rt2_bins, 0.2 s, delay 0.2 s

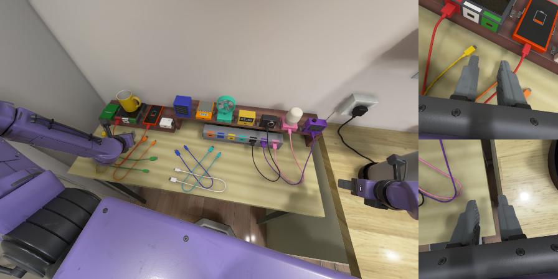R 401 -388 148, 43 5 -90, 12 -99 0, 28. L 408 484 84, 70 33 -63, 43 -90 0, 28. Base. Head 16 57. Camera 117 19 680, 52 15 -84, 28 -96 0

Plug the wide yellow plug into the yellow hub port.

0 128 128 128 128 128 128 177 126 166 125 127 129 133 179 128 128 128 128 128
